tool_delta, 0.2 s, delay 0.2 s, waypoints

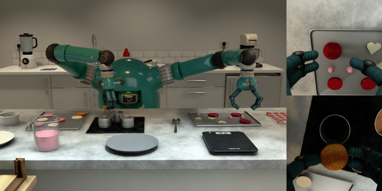R -168 376 1520, 0 100 0, 37 0 -93, 43, tips 0 -31 130, 12 29 131, -12 29 131. L 462 376 1478, 0 100 -1, -100 0 4, 54, tips 0 36 133, 12 -35 134, -12 -35 134. Base. Camera 448, 0 21 98, 100 1 0

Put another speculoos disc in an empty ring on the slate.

R539503518499500500496t500502500i500498500m500498500 L500500499500500500499t500500500i500500500m500500500 B499500500
